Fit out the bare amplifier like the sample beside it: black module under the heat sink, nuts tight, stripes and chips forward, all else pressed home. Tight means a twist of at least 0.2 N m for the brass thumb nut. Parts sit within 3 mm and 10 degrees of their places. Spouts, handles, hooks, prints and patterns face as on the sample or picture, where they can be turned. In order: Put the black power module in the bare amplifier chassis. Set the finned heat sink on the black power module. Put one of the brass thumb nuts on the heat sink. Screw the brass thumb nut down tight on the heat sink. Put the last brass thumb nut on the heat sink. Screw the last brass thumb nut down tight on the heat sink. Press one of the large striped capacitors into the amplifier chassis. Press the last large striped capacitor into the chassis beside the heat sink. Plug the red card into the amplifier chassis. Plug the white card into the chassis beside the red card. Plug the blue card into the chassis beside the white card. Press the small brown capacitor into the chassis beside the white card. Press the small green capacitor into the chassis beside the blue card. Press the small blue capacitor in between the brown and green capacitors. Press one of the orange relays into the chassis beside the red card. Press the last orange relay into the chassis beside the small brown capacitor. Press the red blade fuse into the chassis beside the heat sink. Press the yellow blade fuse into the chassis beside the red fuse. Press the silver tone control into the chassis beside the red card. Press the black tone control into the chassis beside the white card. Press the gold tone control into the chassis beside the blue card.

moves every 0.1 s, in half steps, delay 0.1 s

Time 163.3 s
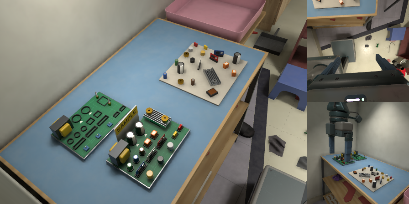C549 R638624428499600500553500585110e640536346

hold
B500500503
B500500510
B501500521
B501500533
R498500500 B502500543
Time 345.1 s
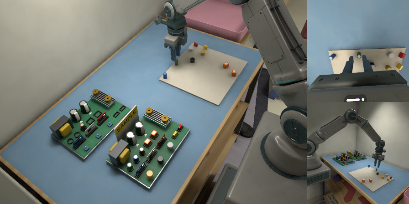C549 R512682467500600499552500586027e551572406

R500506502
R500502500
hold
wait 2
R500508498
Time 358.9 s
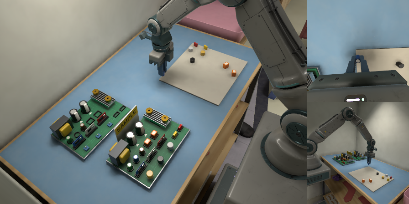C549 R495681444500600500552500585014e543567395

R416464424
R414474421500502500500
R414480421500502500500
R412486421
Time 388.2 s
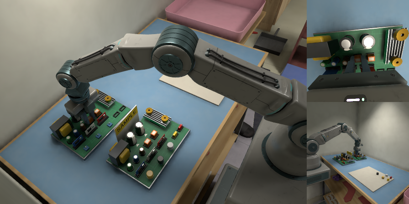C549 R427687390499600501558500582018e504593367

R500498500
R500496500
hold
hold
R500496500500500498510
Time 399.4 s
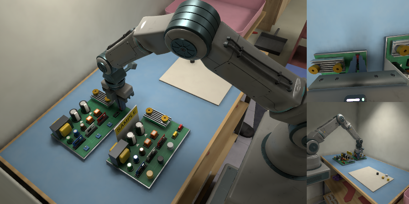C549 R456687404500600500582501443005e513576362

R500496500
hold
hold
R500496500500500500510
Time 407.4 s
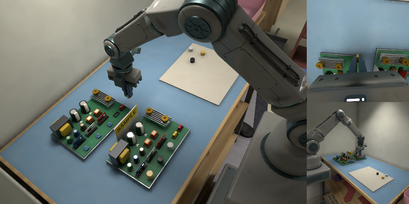C549 R462677408500600500589500455005e521568365

R444522441500522500500
R462524462500514500500
R480526481500508500500
R493518493
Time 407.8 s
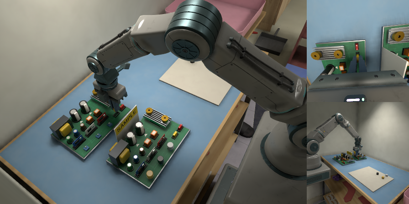C549 R451681397500600500582500443005e514574358

R498510498
hold
hold
hold
hold
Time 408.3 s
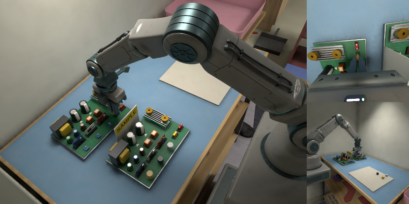C549 R451683397500600500582500442005e512575358

R500506502
R502512502
R502514500
R500512500
R500510500
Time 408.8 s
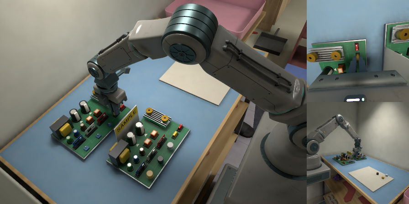C549 R451685397500600500582500442005e512576358

R500508500
R500504500
hold
R500502500
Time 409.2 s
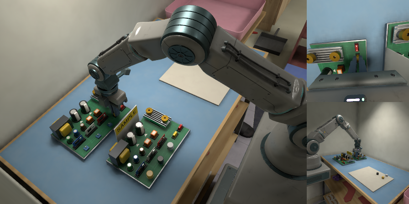C549 R451686397500600500582500442005e511577358

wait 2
R500510500
R500518500
R500526500
R500532500
hold
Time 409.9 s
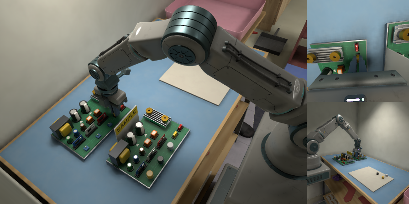C549 R451687397499600500582501442005e511577358

hold
R500518500
R500506500
R500500500
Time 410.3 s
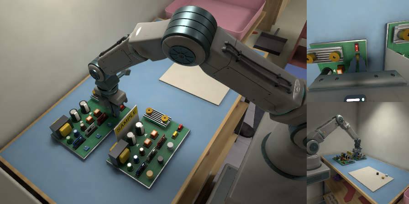C549 R451687397499600500582501442005e511577358

R500498500
R500496500
hold
hold
R500496500500500500510
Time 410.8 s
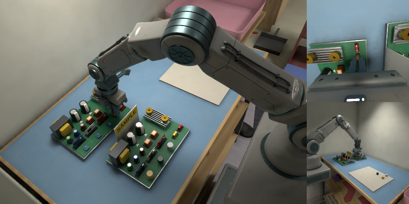C549 R451687397500600500582500442005e511577358

R500496500500500500509
hold
hold
R502494502
R503482504
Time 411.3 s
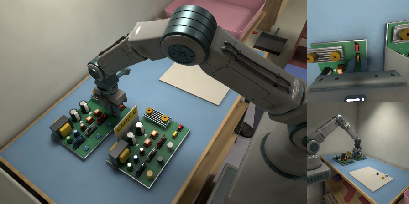C549 R451686397500600500582500442014e511577358

R514470518500496500500
R529466537500490500500
R548466560500486500500
R563472576500480500500
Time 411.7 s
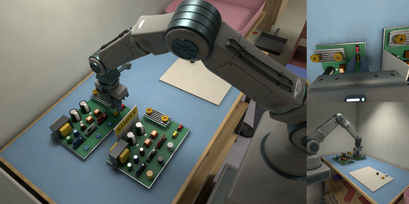C549 R454681400500600500583500445014e514573360

R569476587500478500518
R574484590500476500500
R574490590500478500500
R574494590500478500500
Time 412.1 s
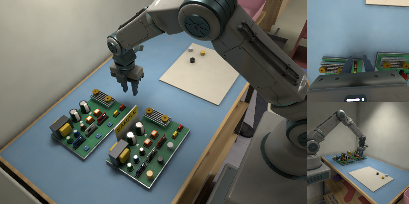C549 R467676417500600500590501457032e522568369

R574496592500478500500
R572498592500476500500
R572498592500476500500
R574500592500476498500
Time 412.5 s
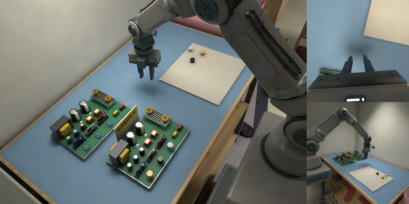C549 R483675435499600500596501473032e530566380

R574502590500478498500
R574502590500478500500
R574504592500476500500
R574504592500476500500
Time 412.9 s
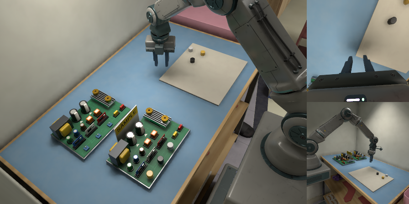C549 R498676453500600500599500489032e537568391

R572508590502476500500
R574508590502478500500
R574512590500478500500
R572516590500478500500
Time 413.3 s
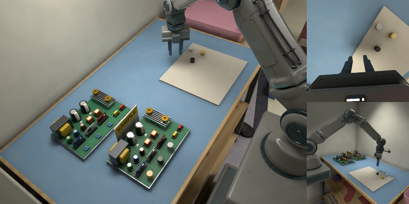C549 R513677471500600500600500506032e544573402

R567518583500480500500
R558520570502482500500
R542524551500486500500
R524526530500492500500
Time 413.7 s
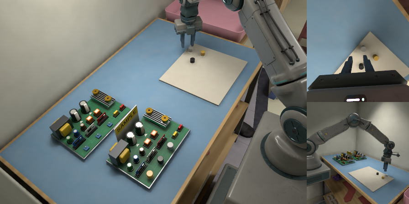C549 R527680487500600500598500520032e552581414

R511522514
R503514504
R500508500
hold
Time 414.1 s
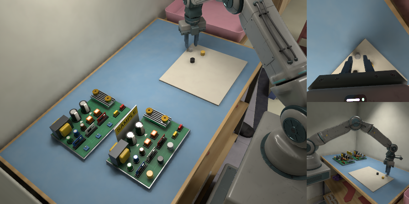C549 R531685492500600500597500523032e553585417

hold
hold
R500508500
R500516500
R500520500
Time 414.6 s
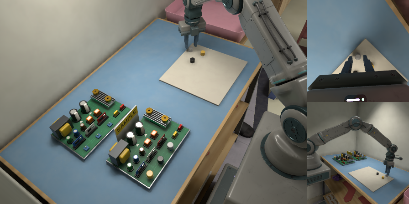C549 R531686492500600500597500523032e553585417

R500518500
R500516500
R500512500
hold
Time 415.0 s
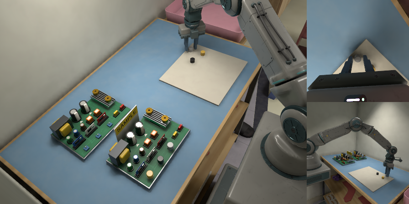C549 R531689492500600500597500523032e553588418

hold
R500500500500500502467
hold
hold
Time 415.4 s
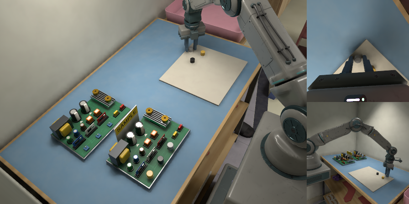C549 R531690492500600500597500523021e553588419

hold
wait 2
R500486498
R497470494
R484454479502498500500
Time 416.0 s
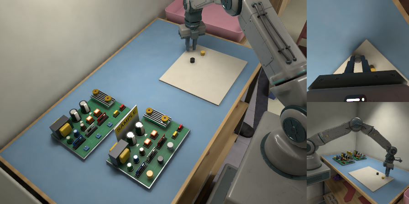C549 R531689491499600500597501523020e553587418

R468450459
R449452434500496498500
R438458420498496498500
R432466409498494500500
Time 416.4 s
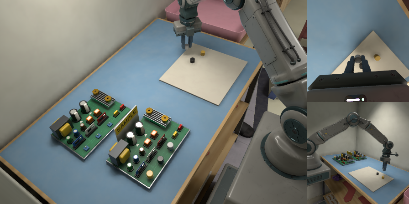C549 R523679482500600501597500525020e551578412

R430472407500494500500
R429478405
R427484406500496500500
R429488405498496500500
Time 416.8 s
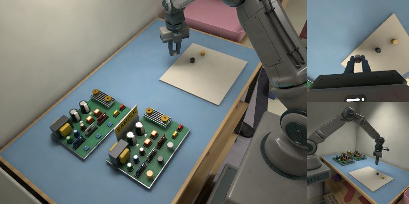C549 R508674463500600501596500528020e545569400

R429490405498494500500
R427494406500494500500
R427496404500494500500e477486455
R427498404
